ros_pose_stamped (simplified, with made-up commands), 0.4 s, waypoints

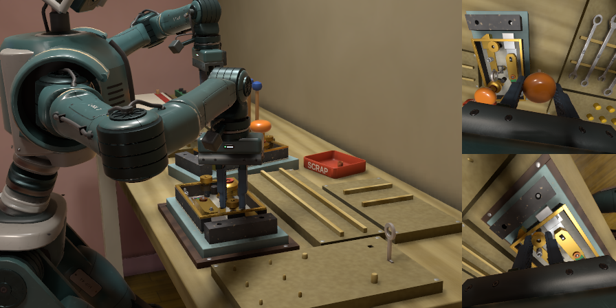R 332 -261 55, 0 0 -100, -96 27 0, 23. L 339 232 148, 0 0 -100, -20 98 0, 51. Base. Camera 201 -1373 460, 11 96 -27, 99 -13 -3
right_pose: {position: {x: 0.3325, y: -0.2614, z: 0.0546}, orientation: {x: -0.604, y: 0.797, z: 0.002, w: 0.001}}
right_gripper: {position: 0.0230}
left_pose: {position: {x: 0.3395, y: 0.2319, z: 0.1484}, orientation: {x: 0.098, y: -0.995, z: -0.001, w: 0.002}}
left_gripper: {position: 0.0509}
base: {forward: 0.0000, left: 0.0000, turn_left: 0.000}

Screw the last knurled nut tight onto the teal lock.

right_pose: {position: {x: 0.3335, y: -0.2617, z: 0.0546}, orientation: {x: -0.784, y: 0.620, z: 0.002, w: 0.000}}
right_gripper: {position: 0.0380}
left_pose: {position: {x: 0.3396, y: 0.2318, z: 0.1488}, orientation: {x: 0.098, y: -0.995, z: -0.001, w: 0.002}}
left_gripper: {position: 0.0409}
